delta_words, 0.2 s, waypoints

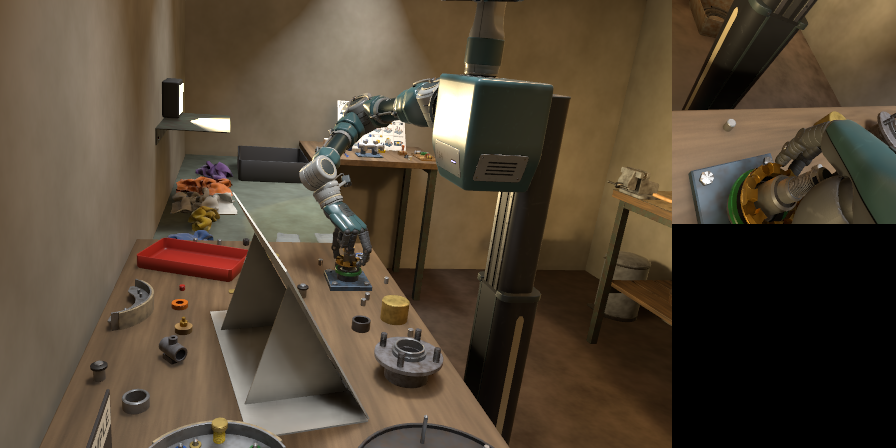R 74 487 1311, 0 100 -3, 81 -2 -59, 57, tips 15 10 124, 24 83 126, 6 82 125, -10 42 56, -22 42 51. Base. Camera 555, 2 29 96, 100 -8 0

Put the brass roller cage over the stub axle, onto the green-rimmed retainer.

R down 4 tipaway 0 close 15t500510499i499495500m500495499r500500500l501499500 B500500500
